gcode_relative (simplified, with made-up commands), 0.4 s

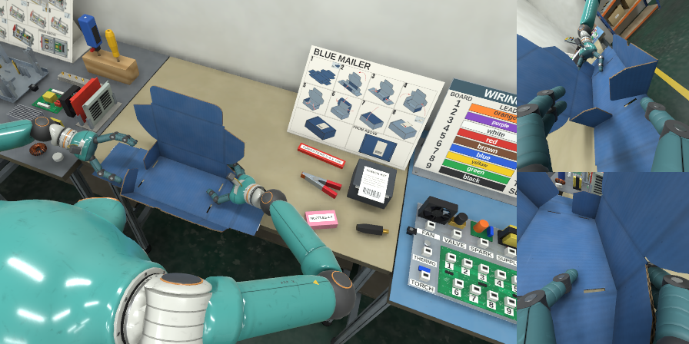R 489 -85 831, 32 84 -44, 93 -18 33, 74, tips 0 -45 146, 12 46 147, -12 47 147. L 406 181 889, 15 -94 -32, -66 14 -74, 108, tips 0 64 146, 12 -61 147, -12 -61 147. Base. Camera -74 -380 1734, 57 17 -80, 36 -93 5

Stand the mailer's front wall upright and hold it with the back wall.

T1 G91 G1 X0.0 Y0.0 Z0.0 A0.0 B0.0 C0.0 S77.6
T2 G91 G1 X2.5 Y4.0 Z-13.2 A0.2 B13.3 C7.5 S123.1
T2 M100 (thumb) 0.0 5.5 -0.3
T2 M100 (index) 0.0 -10.6 -0.2
T2 M100 (middle) 0.0 -10.2 -0.2
